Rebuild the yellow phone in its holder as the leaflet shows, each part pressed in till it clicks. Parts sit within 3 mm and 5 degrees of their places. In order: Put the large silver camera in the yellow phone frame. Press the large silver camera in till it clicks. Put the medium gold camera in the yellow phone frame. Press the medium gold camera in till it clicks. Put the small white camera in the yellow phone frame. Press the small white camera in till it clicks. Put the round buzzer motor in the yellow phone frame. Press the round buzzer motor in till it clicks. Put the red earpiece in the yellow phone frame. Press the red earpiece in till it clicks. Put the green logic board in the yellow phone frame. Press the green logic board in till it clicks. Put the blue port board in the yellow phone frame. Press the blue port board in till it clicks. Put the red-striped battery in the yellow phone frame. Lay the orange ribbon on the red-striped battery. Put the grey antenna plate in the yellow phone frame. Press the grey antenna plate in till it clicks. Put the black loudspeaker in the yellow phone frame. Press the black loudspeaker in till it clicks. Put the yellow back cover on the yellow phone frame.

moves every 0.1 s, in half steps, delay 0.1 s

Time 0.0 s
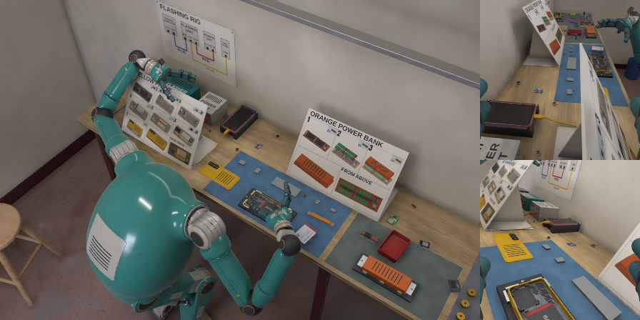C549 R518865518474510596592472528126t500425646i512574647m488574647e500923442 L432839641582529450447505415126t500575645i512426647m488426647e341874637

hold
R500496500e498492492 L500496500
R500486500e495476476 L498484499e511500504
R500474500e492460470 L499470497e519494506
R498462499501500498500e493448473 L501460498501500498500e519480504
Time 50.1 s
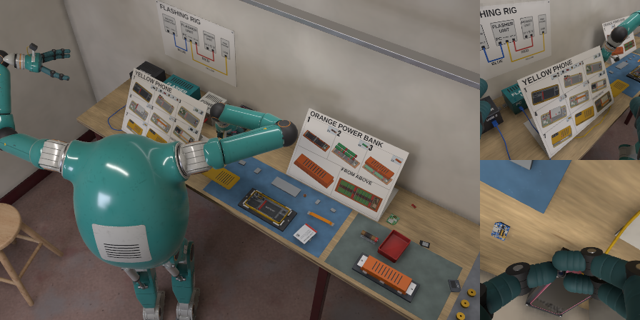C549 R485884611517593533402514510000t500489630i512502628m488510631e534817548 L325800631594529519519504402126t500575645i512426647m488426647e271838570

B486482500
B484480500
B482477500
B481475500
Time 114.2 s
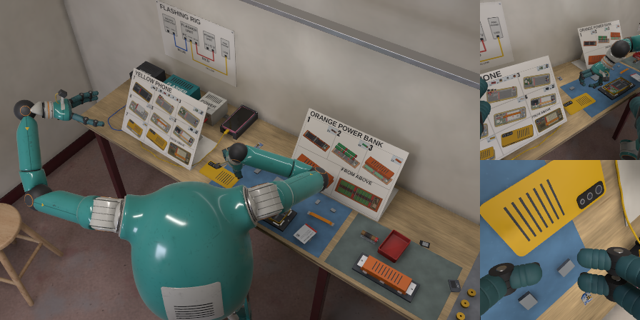C549 R482887574486587548459451577028t500477629i512522630m488522630e561856527 L364800569590529531531504405126t500575645i512426647m488426647e321838500

B514518506
B511513505
B507509503
hold
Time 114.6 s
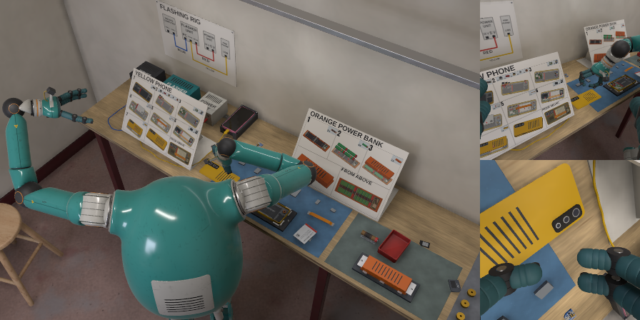C549 R472887580486587547458451577028t500477629i512522630m488522630e551856535 L355800572590529533533504406126t500575645i512426647m488426647e312838503

hold
hold
hold
hold
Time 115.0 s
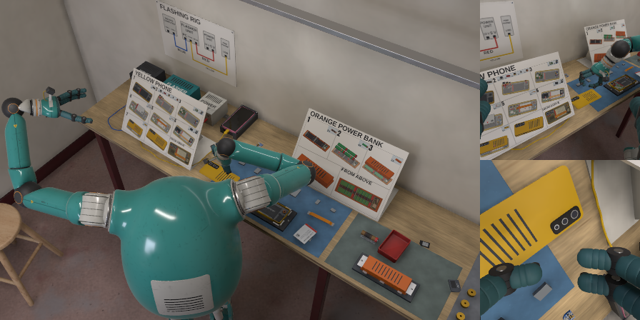C549 R472887580485587547458451577028t500477629i512522630m488522630e550856536 L355800572590529533533504406126t500575645i512426647m488426647e311838504

hold
hold
hold
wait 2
R519494518498496494500
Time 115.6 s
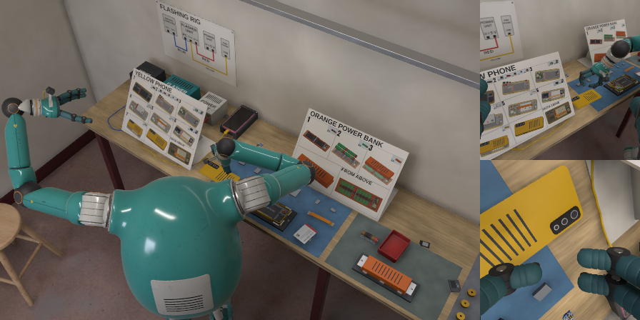C549 R472887580485587547458451577028t500477629i512522630m488522630e550856536 L355800572590529533533504406126t500575645i512426647m488426647e311838504

R540488539496492491500
R560488555499488487500
R571496566505486485500
R576500572508484482500
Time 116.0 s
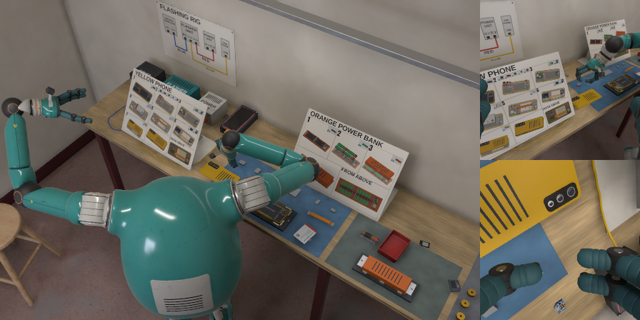C549 R480885587488588545451455575028t500477629i512522630m488522630e555850535 L355800572590529533533504406126t500575645i512426647m488426647e311838504

R578504572505484481500
R576506572496486480500
R574514573485486480500
R571524570472484484500
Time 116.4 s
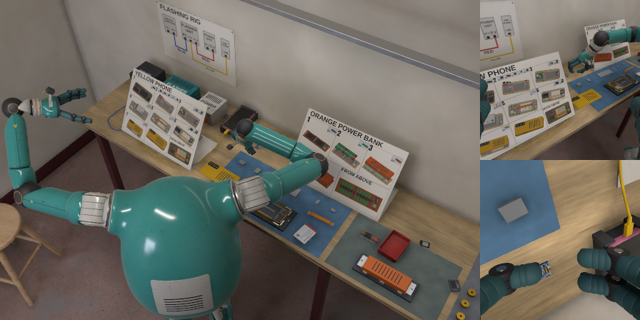C549 R499886605497590544435464567028t500477629i512522630m488522630e560841535 L355800572590529533533504406126t500575645i512426647m488426647e311838504

R563534562458484487500
R543540547451486492500
R526542530454490498500
R513546516465492499500
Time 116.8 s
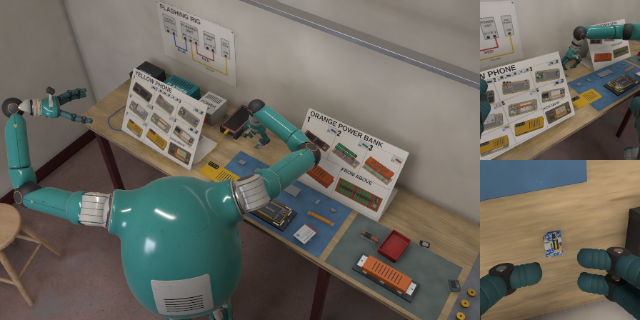C549 R511893616500598518426488566028t500477629i512522630m488522630e552839544 L355800572590529533533504406126t500575645i512426647m488426647e311838504

R508546508480492498500
R505528502
R503508501
hold
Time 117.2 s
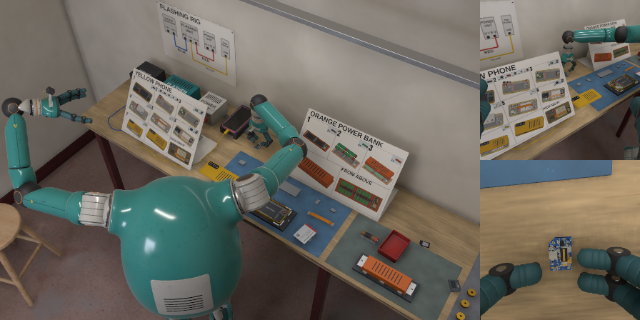C549 R512902618500600500423500563028t500477629i512522630m488522630e543840550 L355800572590529533533504406126t500575645i512426647m488426647e311838504

hold
hold
R498504501
R497508499
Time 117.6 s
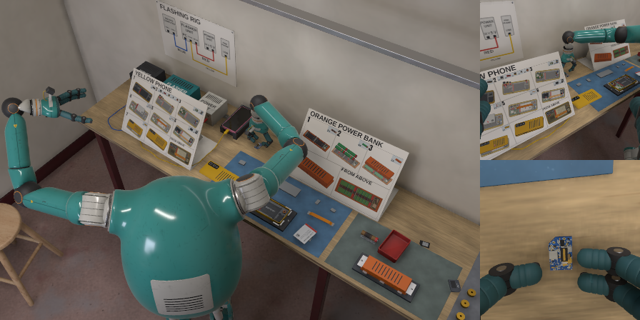C549 R512902618500600500423500564028t500477629i512522630m488522630e543840550 L355800572590529533533504406126t500575645i512426647m488426647e311838504

R495510498
R495510498
R497510499
R500510500
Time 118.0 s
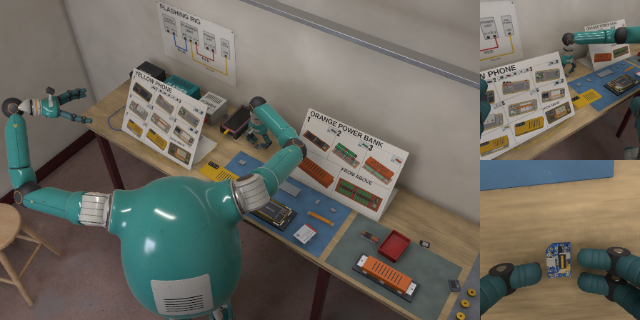C549 R512904617500600500423500564028t500477629i512522630m488522630e542841550 L355800572590529533533504406126t500575645i512426647m488426647e311838504

R500512500
R500512500
R500510500
R500508500
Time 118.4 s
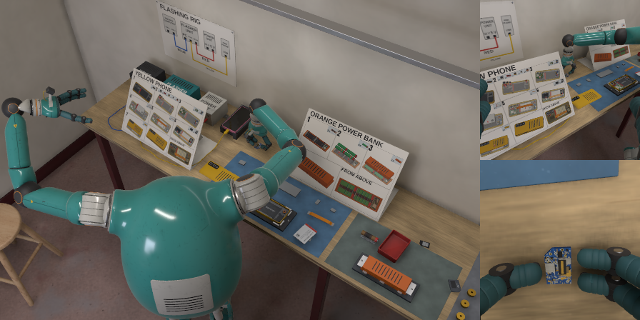C549 R512907617500600500423500564028t500477629i512522630m488522630e542843550 L355800572590529533533504406126t500575645i512426647m488426647e311838504

R500506500
hold
Ri500501501
R500500500
Rt500500501
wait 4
R502500499i500501501
R502500499497502499500t500504500i500496501m500496501
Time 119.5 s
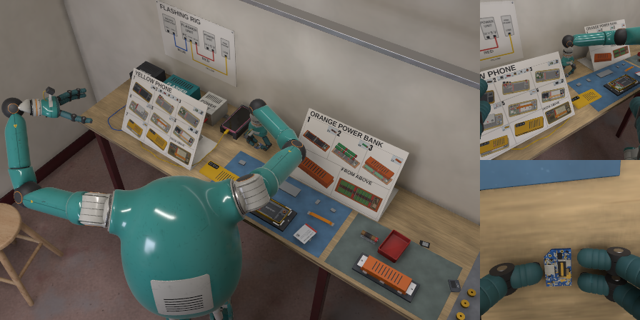C549 R512907617500600500423500564028t500477630i512522631m488522630e542843550 L355800572590529533533504406126t500575645i512426647m488426647e311838504

Rt500505500i500495500
R500500500500500500500i500495500m500495500
Rt500503500i500495500m500495500
Rt500502500i500495500m500495500
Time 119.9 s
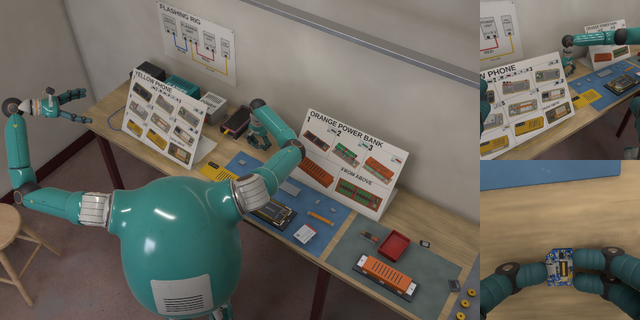C549 R512907617500600499423500564019t500481630i512517631m488517631e541843550 L355800572590529533533504406126t500575645i512426647m488426647e311838504

Rt500498500i500499500m500499500
Rt500500499i500499499m500499499
Rt500502498i500498498m500499498
hold
Rt500503499i500497499m500497499
hold
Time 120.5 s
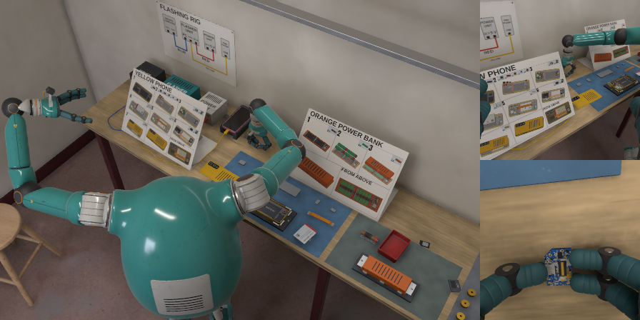C549 R512907617500600500423500564017t500481629i512515630m488516630e542843550 L355800572590529533533504406126t500575645i512426647m488426647e311838504

Rt500504498
Rt500505498i500496499m500496499
R500496500
R497472497505498502500t500506497i500495498
R493444494514494503500m500495498
R488436488530492500500
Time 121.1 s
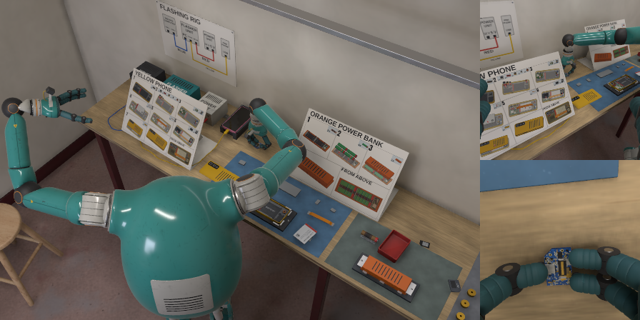C549 R511903617499600503422498563017t500481630i512515631m488515631e545841548 L355800573590529533533504406126t500575645i512426647m488426647e311838504

R478444479543492499500
R460452467548490501500
R445460458547486504500
R431468449536484504500
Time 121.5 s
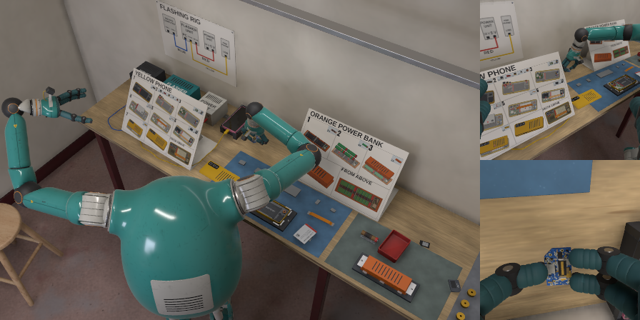C549 R505891612498594535418479553017t500481630i512515631m488515631e558839537 L355800572590529533533504406126t500575645i512426647m488426647e311838504

R422478444524484505500
R420488443515484505500
R420496443510484504500
R420498444512484504500
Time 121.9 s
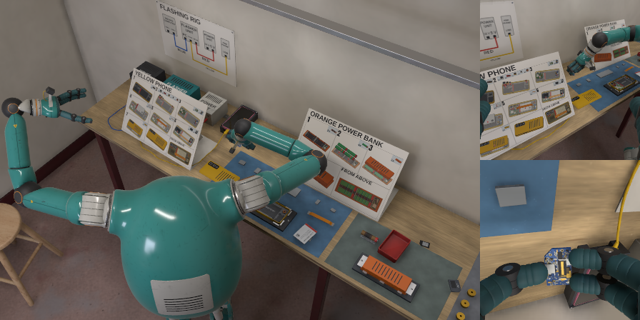C549 R487886600490586550413468538017t500481630i512515631m488515631e558843536 L355800572590529533533504406126t500575645i512426647m488426647e311838504

R424502447514486503500
R436506455512488504500
R453506465510492502500
R474504480507496501500
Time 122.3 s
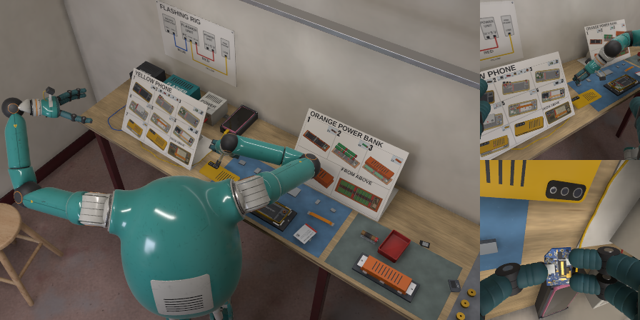C549 R473886591484581556411463527017t500481630i512515631m488515631e554849537 L355800572590529533533504406126t500575645i512426647m488426647e311838504

hold
hold
hold
R500500500
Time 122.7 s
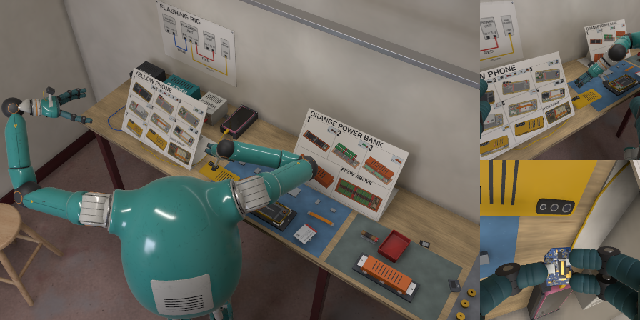C549 R470887588482579558411462524017t500481630i512515631m488515631e552851537 L355800572590529533533504406126t500575645i512426647m488426647e311838504

hold
B499498496
B497493490
B494488482
B492483474
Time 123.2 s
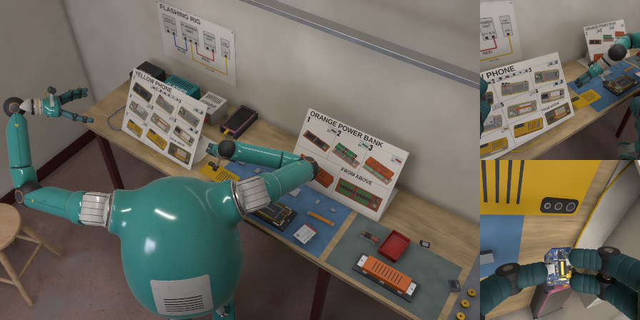C549 R474887587484579559411462526017t500481630i512515631m488515631e557851533 L358800574591529531531504405126t500575645i512426647m488426647e314838506

B490479466
B488475461
B486472456
B484469451
